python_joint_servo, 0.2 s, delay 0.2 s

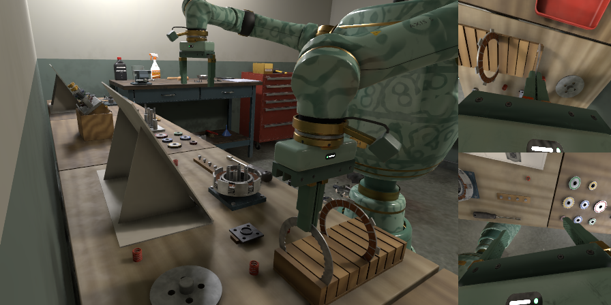R joints 123 58 -112 92 -112 110 -25, 501 -367 261, 0 0 -100, 36 -93 1, 110. L joints 104 27 -120 60 133 -83 -38, 613 260 117, 1 0 -100, 100 2 1, 1. Torso joints 330. Base. Camera 907 526 342, -49 -82 -31, -86 51 2
right.servo_j([2.150, 1.013, -1.950, 1.607, -1.961, 1.914, -0.433])
right.gripper.move(0.110)
left.servo_j([1.821, 0.479, -2.091, 1.047, 2.327, -1.453, -0.655])
left.gripper.move(0.001)
torso.move(0.330)
base.move(0.000, 0.000, 0.000)

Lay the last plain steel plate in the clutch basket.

right.servo_j([2.150, 1.016, -1.950, 1.608, -1.961, 1.914, -0.434])
left.servo_j([1.882, 0.443, -2.077, 1.076, 2.370, -1.520, -0.571])
left.gripper.move(0.000)
